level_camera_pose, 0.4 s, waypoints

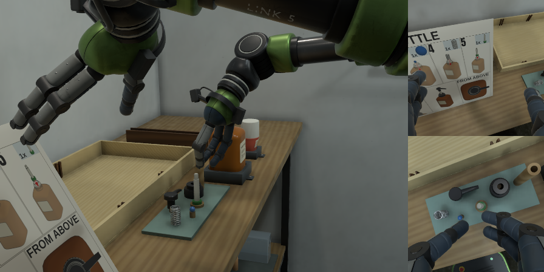R -4 288 883, -32 94 11, 53 8 84, 17, tips 0 -18 145, 12 16 146, -12 16 146. L -150 112 528, -54 75 38, 60 3 80, 126, tips 0 75 145, 12 -74 147, -12 -74 147. Base. Camera 1188, -1 26 97, 100 3 0
R499572471468594511553508584017t500500500i500500500m500500500 L463528382446575538560503580126t500500500i500500500m500500500 B500500500

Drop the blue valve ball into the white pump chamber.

R496586460466594507539507592018t500500501i500501500m500501501
